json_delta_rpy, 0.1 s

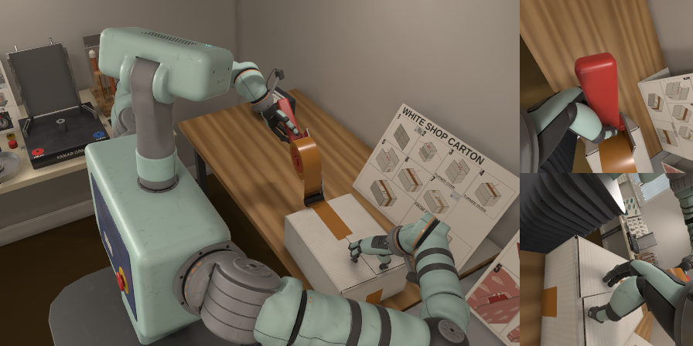R 458 -104 127, 19 17 -97, -60 80 2, 49, tips 12 10 104, 18 71 105, 3 72 105. L 493 282 246, 46 -81 -37, -3 -43 90, 16, tips 9 -25 104, 17 -52 105, 4 -55 105. Base. Camera -122 -609 997, 38 67 -64, 87 -49 0

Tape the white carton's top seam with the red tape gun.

{"right": {"grip": 0.65}, "left": {"position": {"x": 1.8, "y": 11.7, "z": -21.9}, "rotation": {"roll": -6.3, "pitch": 0.6, "yaw": 0.0}, "grip": 0.01, "thumb": {"thumb_x": 1.1, "thumb_y": -0.1, "thumb_z": 0.3}}}
